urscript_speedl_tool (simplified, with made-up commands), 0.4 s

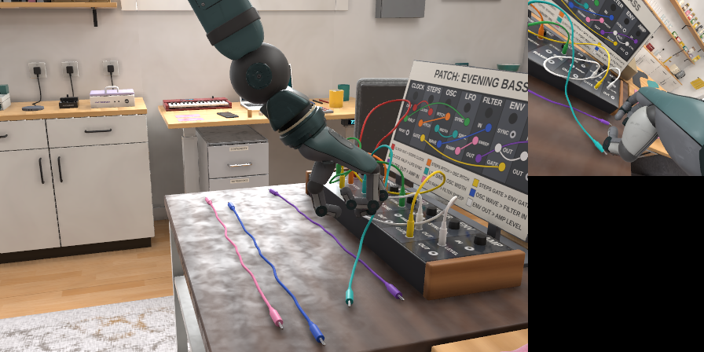R 115 263 682, 3 100 1, 100 -3 -4, 8, tips 18 31 106, 18 64 108, 6 44 74. Camera 1188, 0 28 96, 100 1 0

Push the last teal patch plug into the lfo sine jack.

speedl(in_tool([-0.096, -0.001, 0.121, 0.05, 0.06, 0.26]), a=5)
rq_move(234)
set_thumb([0.000, 0.000, 0.000])
set_index([0.000, 0.000, 0.000])
set_middle([0.000, 0.000, 0.000])
